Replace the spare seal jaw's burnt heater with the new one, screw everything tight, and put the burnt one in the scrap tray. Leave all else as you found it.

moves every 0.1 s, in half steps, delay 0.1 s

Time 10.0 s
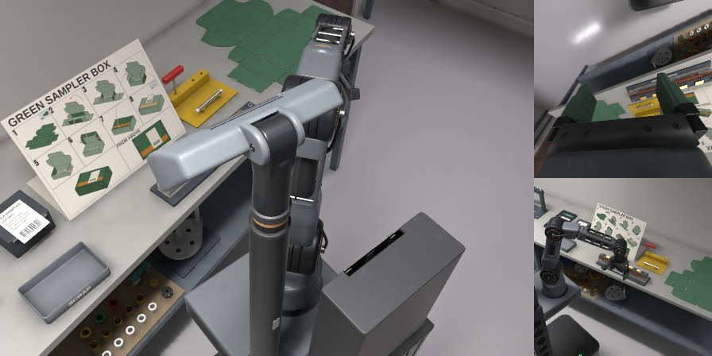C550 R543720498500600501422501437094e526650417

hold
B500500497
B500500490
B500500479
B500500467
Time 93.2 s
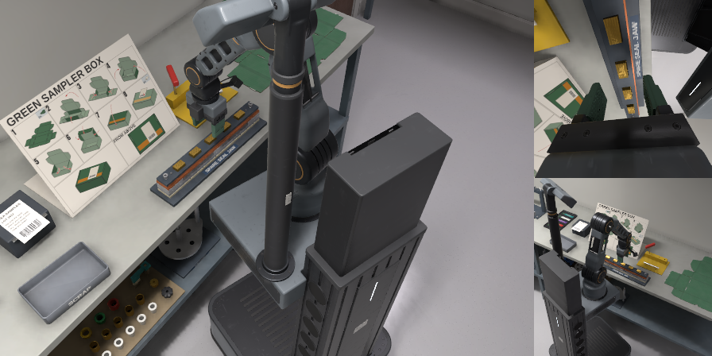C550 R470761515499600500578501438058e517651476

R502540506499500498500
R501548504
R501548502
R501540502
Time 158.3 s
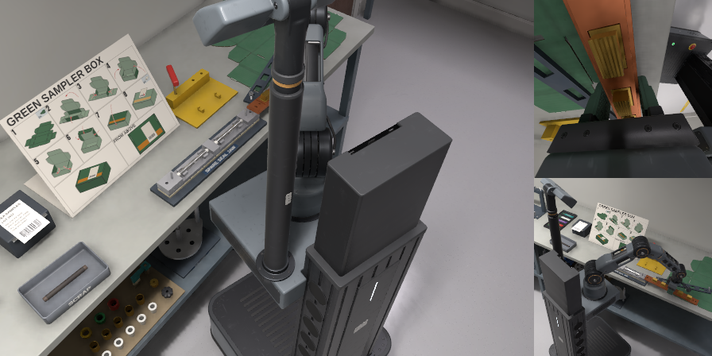C550 R527785589493599490582500442044e531682528

R501458502507500497500
R501456502507500495500
R501448502505500496500
R501450502505500496500
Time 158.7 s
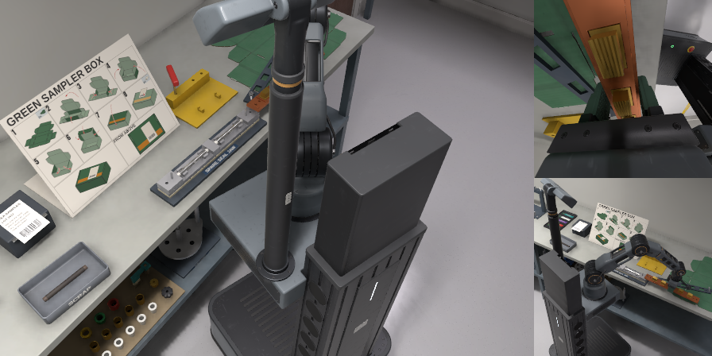C550 R527780589496600494581500442044e531678525

R501454502507500495500
R500466500507500497500
R500470500506498498500
R502474499
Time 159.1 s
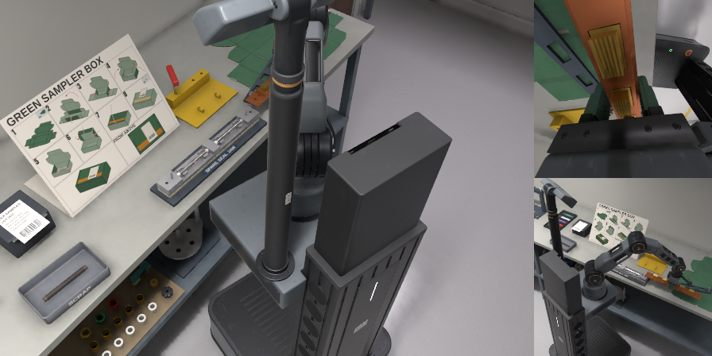C550 R527773590499600498581500442044e530674521

R500478500502500499500
R500484500
hold
hold
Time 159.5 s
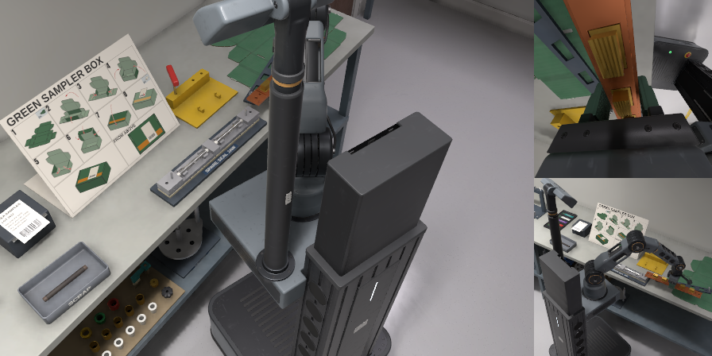C550 R527771590500600500582500442044e530673520

R500484500
R499478498
R497474493
R492472484
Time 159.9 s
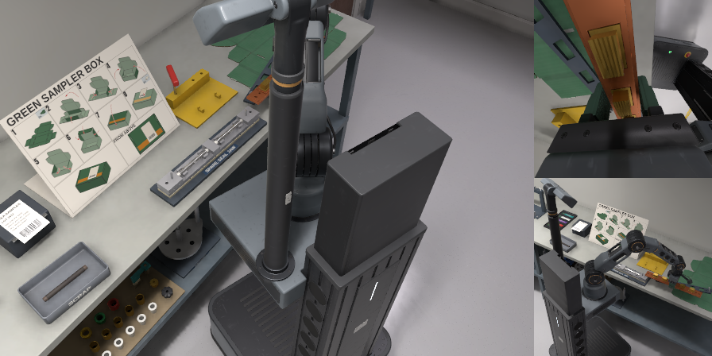C550 R527771590500600500582500442044e530672520

R482474477
R477476468
R471476460500502500500
R466478451
